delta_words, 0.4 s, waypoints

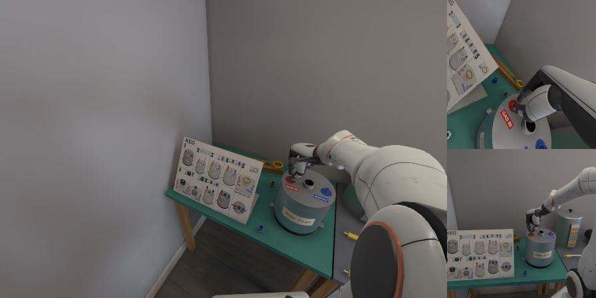R 287 536 522, 0 100 8, -2 -8 100, 0, tips 22 51 176, 23 82 178, 9 62 94, -14 59 84, -31 57 76. Base. Camera 787, 0 61 79, 100 0 0

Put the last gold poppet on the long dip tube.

R away 1 tipaway 0 open 6t499496500i499504500m500500504r500499504l500500505 B500500500
